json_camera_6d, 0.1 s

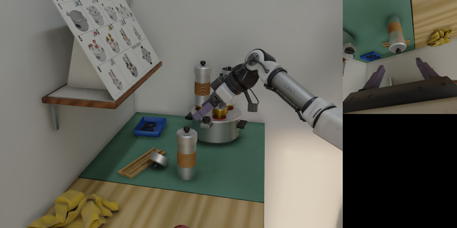R 92 -11 1059, -66 56 51, -36 36 -86, 84. Base. Camera 633, -1 -92 -38
{"arm": {"position": [0.092, -0.011, 1.059], "rotation": [0.663, 0.748, 0.036, -0.359, 0.360, -0.861], "gripper": 0.084}, "base": [0.000, 0.000, 0.000]}

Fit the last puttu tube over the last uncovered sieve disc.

{"arm": {"position": [0.093, 0.047, 1.083], "rotation": [0.664, 0.747, 0.037, -0.357, 0.360, -0.862], "gripper": 0.084}, "base": [0.000, 0.000, 0.000]}
